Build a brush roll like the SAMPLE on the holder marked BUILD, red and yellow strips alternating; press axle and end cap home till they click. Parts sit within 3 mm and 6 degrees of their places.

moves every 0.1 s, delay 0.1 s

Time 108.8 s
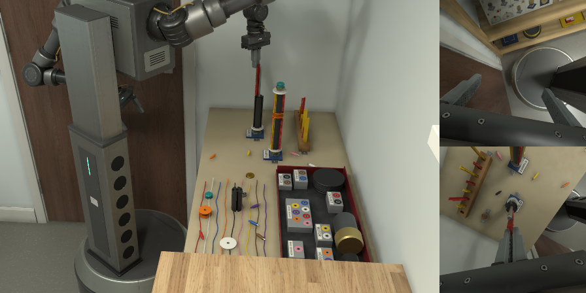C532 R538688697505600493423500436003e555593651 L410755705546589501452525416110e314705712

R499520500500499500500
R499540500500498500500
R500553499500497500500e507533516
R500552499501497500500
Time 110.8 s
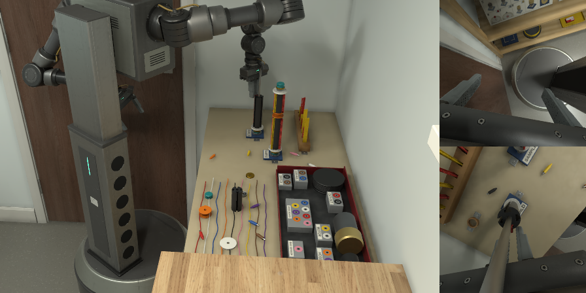C532 R537718697506600494426500433019e559617658 L410755705546589501452525416110e314706712

R508463511500494500500
R519470520500488500500
R531480526499483500500e495484507
R544495524500480500500e497494506
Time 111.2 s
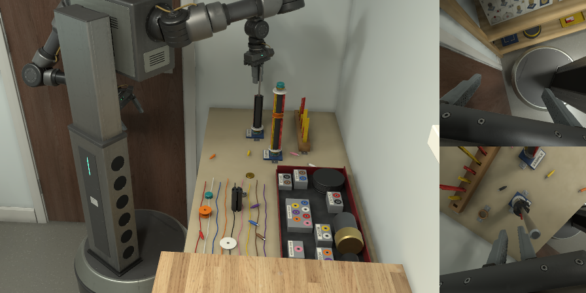C532 R544704704507600494436500423020e558607657 L410755705546589501452525416110e314705712

R551509517500479500500e500504504
R551517508500479500500
R550519503500479500500e504517499
R549521501500479500500e505522497
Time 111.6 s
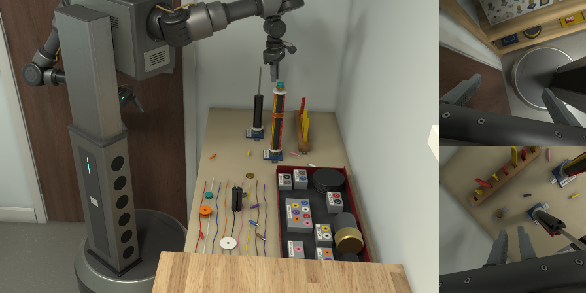C532 R564709709507600496461499408020e558610658 L410755705546589501452525416110e314705713

R550522501501479499500e505527498
R550523501501478499500e503526502
R546524501500480499500
R533526500500486499500
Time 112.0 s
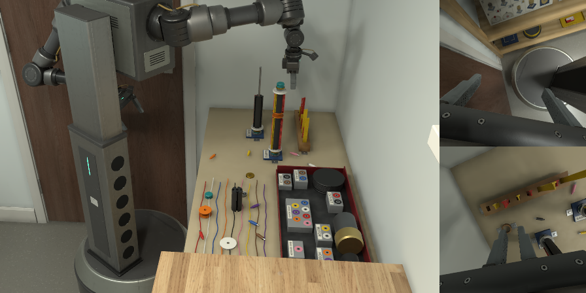C532 R581716709508600499486500401020e559617658 L410755705546589501452525416110e314705712

R518526500500493499500
R506519500
hold
R500501500
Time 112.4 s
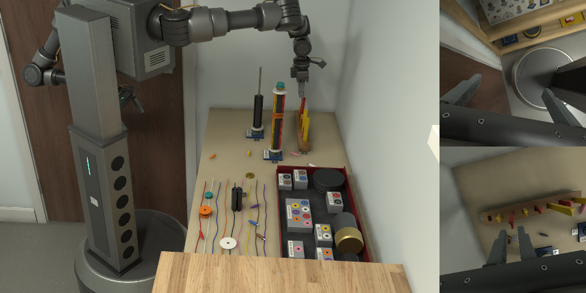C532 R588724710509600499495500400020e559624662 L410755705546589501452525416110e314705712

hold
hold
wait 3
R500501500
hold
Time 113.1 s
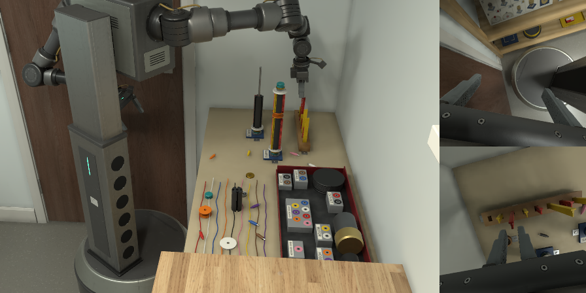C532 R588725710509600499495500400020e559625662 L410755705546589501452525416110e314705712

hold
hold
R499508500
R498516500
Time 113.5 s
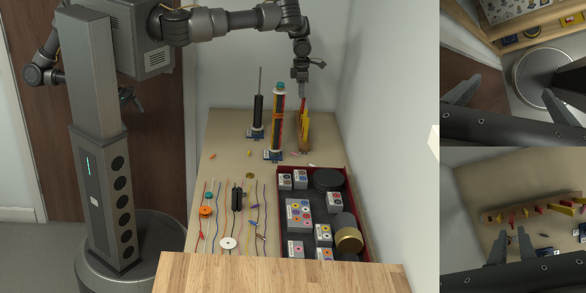C532 R588725710509600499495500400020e559625662 L410755705546589501452525416110e314705712

R498517500
R500510500
hold
hold
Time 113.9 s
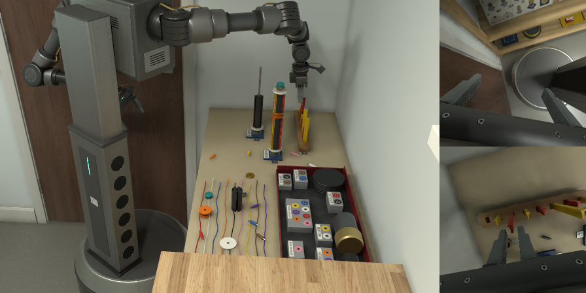C532 R588730710509600499495500400020e558628663 L410755705546589501452525416110e314705712

hold
R500500500500500500480
hold
hold
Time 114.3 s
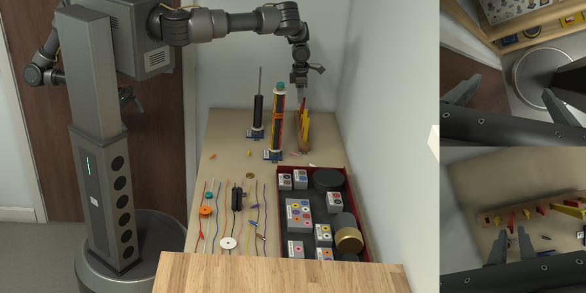C532 R588731709509600499495500400020e558629663 L410755705546589501452525416110e314705712

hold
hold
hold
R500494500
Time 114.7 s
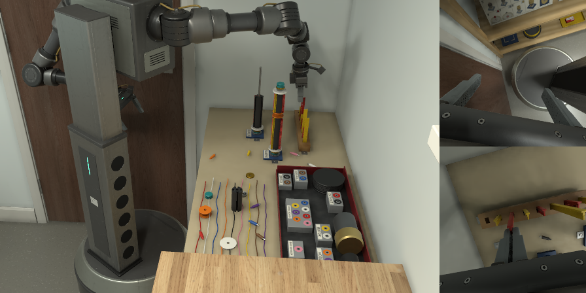C532 R588731709509600499495500400003e558629663 L410755705546589501452525416110e314705712

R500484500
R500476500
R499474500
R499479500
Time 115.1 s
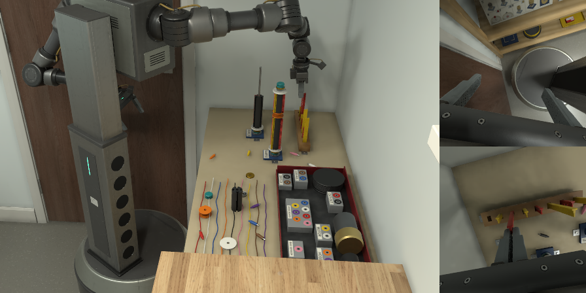C532 R588723709509600499495500400004e559624661 L410755705546589501452525416110e314705712

R500489500
R500497500
hold
hold
